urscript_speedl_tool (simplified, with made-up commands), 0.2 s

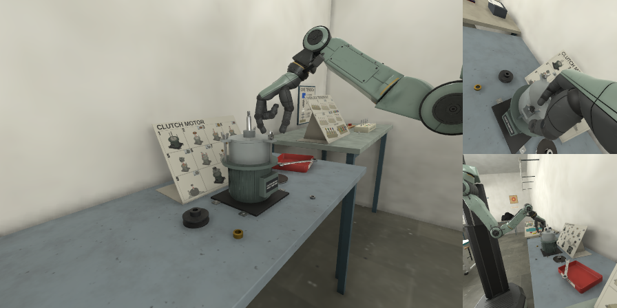R 124 88 667, 0 100 0, -98 0 22, 22, tips 19 27 148, 20 84 150, 8 53 86, -14 49 78. Base. Camera 337, -1 24 97, 100 4 0

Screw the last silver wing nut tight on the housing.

speedl(in_tool([0.014, -0.034, -0.004, 0.00, 0.00, 0.00]), a=5)
rq_move(204)
set_thumb([0.000, 0.000, 0.000])
set_index([0.000, 0.000, 0.000])
set_middle([0.000, -0.002, 0.007])
set_ring([0.001, 0.000, 0.005])
set_base([0.000, 0.000, 0.00])
